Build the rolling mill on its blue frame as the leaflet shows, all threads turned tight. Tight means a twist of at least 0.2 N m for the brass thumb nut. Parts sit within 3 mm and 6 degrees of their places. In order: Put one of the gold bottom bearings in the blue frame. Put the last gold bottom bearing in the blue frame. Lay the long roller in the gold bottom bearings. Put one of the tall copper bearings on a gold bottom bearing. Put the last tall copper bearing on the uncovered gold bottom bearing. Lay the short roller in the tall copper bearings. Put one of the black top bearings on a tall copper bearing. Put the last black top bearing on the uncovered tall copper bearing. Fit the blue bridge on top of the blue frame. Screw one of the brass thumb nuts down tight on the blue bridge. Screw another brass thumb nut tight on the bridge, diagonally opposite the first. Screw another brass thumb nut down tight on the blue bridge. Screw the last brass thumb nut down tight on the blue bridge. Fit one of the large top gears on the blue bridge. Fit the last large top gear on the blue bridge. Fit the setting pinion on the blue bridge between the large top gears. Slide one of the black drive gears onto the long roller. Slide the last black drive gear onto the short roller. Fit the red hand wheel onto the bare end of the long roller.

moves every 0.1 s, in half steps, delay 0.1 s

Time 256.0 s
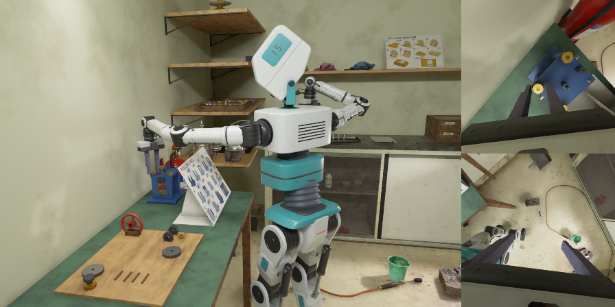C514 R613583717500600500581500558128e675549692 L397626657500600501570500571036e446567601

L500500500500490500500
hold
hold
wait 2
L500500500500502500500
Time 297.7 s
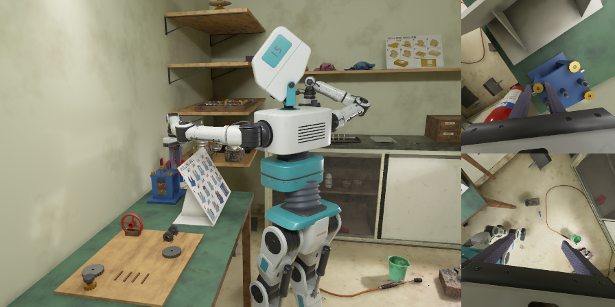C514 R612583717500600500581500558128e675549692 L424625679500600500461500408036e450564609

L500500500500402500500
L500500500500400500500
L500500498500400500500
L500500498500402500500
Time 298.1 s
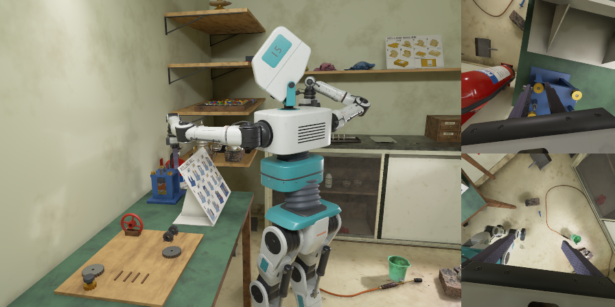C514 R612583717500600500581500558128e675549692 L424625679501600500535500406036e450564609

L500500500500402500500
L500500500500400500500
L500500500498400500500
L500500500498402500500
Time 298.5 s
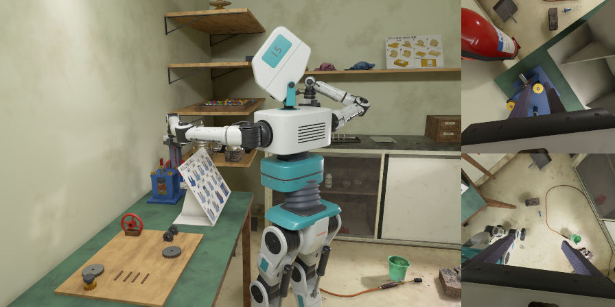C514 R612583717500600500581500558128e675549692 L424625679501600500590499456036e450565609

L502500502500402502500
L500500500500400502500
L500500500500410500500
L500500500500430500500
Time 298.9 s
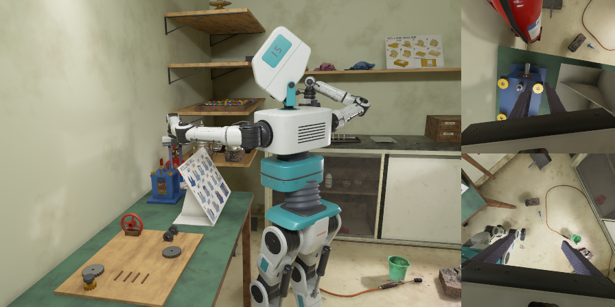C514 R612583717500600500581500558128e675549692 L424625679501600500596499527036e450565609

L500500500500452500464
L500500500500474500500
L500500500500490500500
hold
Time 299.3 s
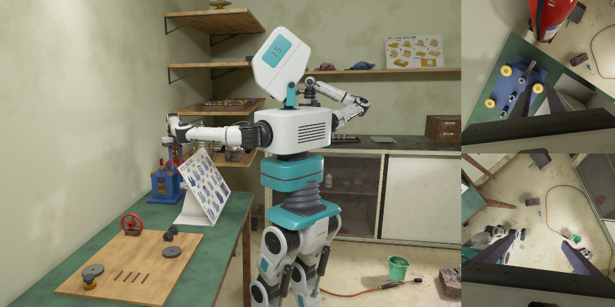C514 R612583717500600500581500558128e675549692 L424625679501600500587499549026e450565609

hold
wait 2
L500500500500502500500
L500500500500506500500
L500500500500518500500
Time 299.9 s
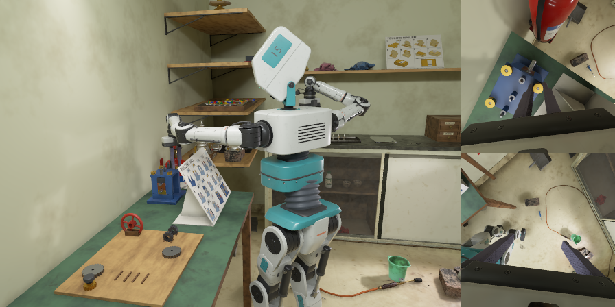C514 R612583717500600500581500558128e675549692 L424625679501600500588499547024e450565609

L500500500500538500500
L500500500500560500500
L500500500500580500500
L500500500500592500500
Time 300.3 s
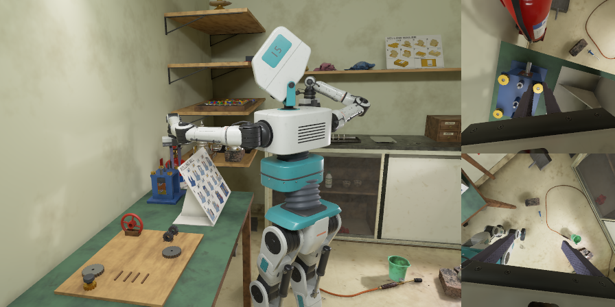C514 R612583717500600500581500558128e675549692 L424625679500600500600500506024e450565609

L500500500500594500500
L500500500500594500500
L500500500502596498500
L500500500502596498500
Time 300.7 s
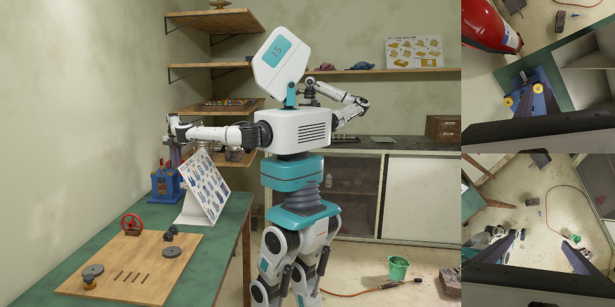C514 R612583717500600500581500558128e675549692 L424625679500600500578500438024e450565608

L500500500500594500500
L500500500500594500500
L500502500500596500500
L500500500500586500500
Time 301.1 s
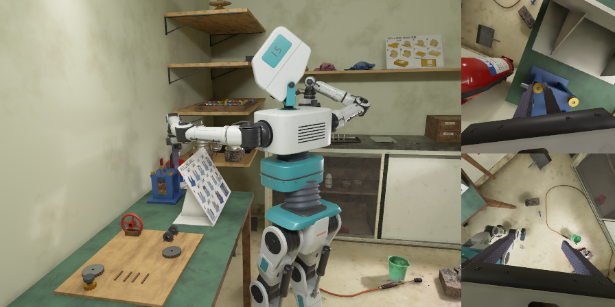C514 R612583717500600500581500558128e675549692 L424625679500600500527500404024e450564609

L500500500500570500500
L500500500500548500500
L500500500500526500500
L500500500500510500500
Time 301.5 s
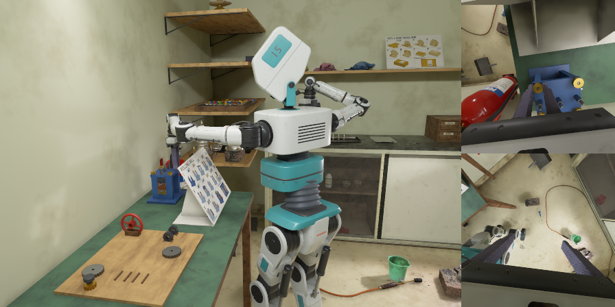C514 R612583717500600500581500558128e675549692 L424625679500600500480500402024e450564609

L500500500500504500500
hold
hold
L500500500500506500500
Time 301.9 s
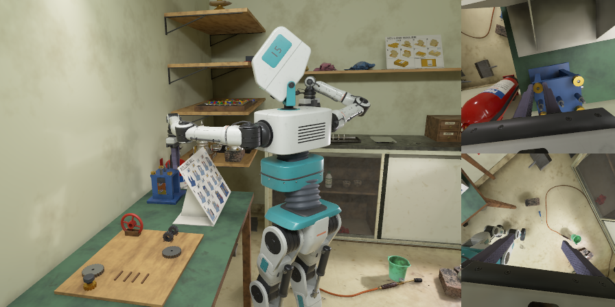C514 R612583717500600500581500558128e675549692 L424625679500600500478500402024e450564609

L500500500500514500500
L500500500500522500500
L500500500500524500500
L500500500500520500500
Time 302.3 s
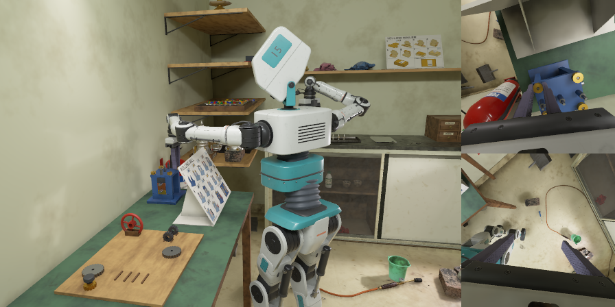C514 R612583717500600500581500558128e675549692 L424625679500600500466500406024e450564609

hold
hold
L500500500500502500512
hold
hold
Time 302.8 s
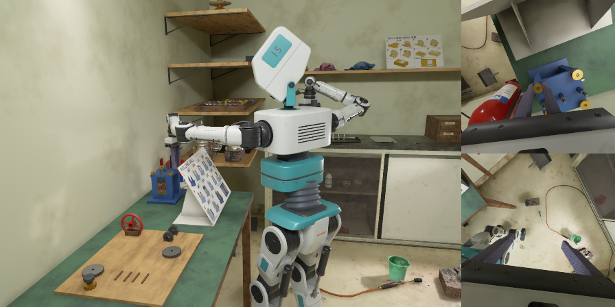C514 R612583717500600500581500558128e675549692 L424625679500600500462500407024e450564608

hold
hold
hold
L500480500
L500460496
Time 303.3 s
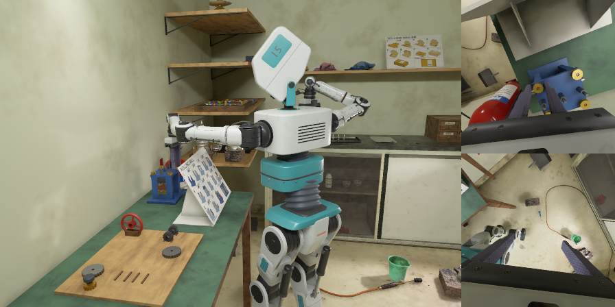C514 R612583717500600500581500558128e675549692 L424625679500600500462500408036e450563609

L496460470500496500503
L491472438500490498506
L485486406500486498500
L483494388500484500510
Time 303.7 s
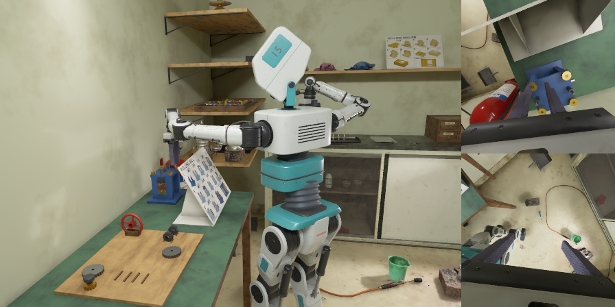C514 R613583717500600500581500558128e675549692 L423617670500600500466500406039e444561595

L485498380500482500500
L487498378500482498504
L485498378498482498500
L485500378498480498504
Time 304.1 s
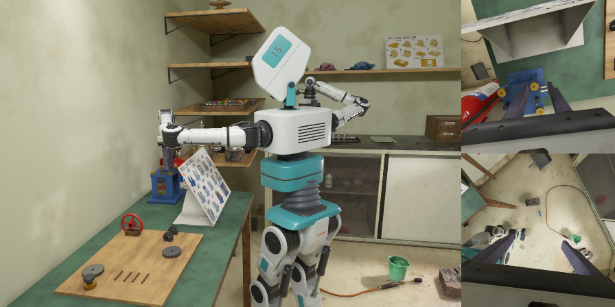C514 R612583717500600500581500558128e675549692 L419617643500600501479501402050e441563569

L489502378500480498500
L491502378500482498504
L491502380498482498500
L493504380498482498505
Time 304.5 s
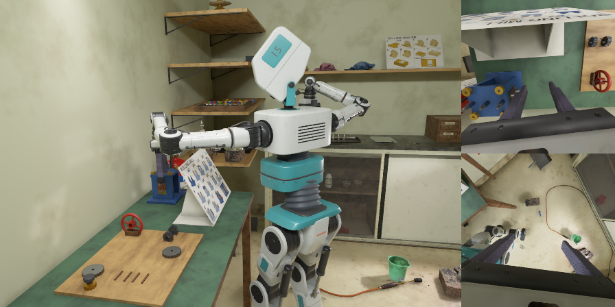C514 R612583717500600500581500558128e675549692 L417617619500600501492501400058e444563550

L495506380498482500500
L499508378498482500504
L507514380498482500500
L513520382500480498504
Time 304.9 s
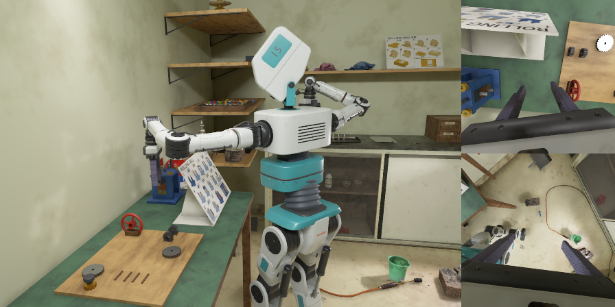C514 R612583717500600500581500558128e675549692 L416619589500600500508500400067e458561524

L521526384500480498500e575492423
L529534386498480500504e579496431
L535540392498482500500e581498439
L541544396500482500504
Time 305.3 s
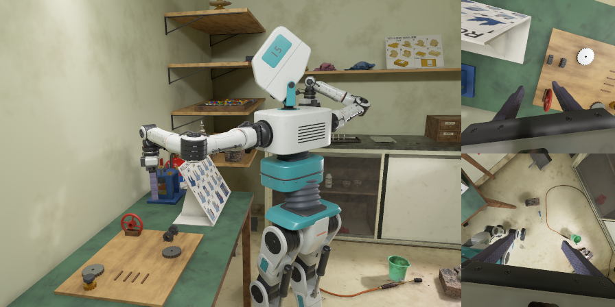C514 R612583717500600500581500558128e675549692 L422625563500600500523500403075e476560508

L547548398500482500500
L549548400498482500504e588496461
L547548400498482498500e584498469
L547548402500482498504e578502477
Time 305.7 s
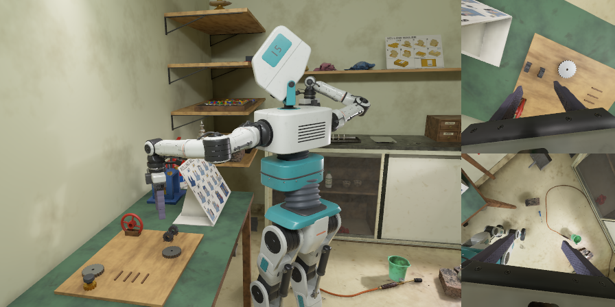C514 R613583717500600500581500558128e675549692 L431635544500600500535501406083e491559500

L545546406500482500500e574502483
L539544420500484500500e560504488
L524540450498490500500e534508494
L510536480
